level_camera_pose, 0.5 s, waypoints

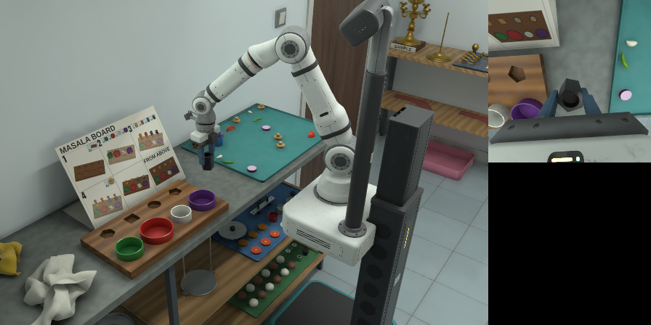R -131 926 1555, 0 100 0, 60 -1 80, 44. Base. Camera 1043, 0 52 86, 100 -1 0
R467731639500600500560499580044 B500500500

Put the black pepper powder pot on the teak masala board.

R442735617500600500561500579034
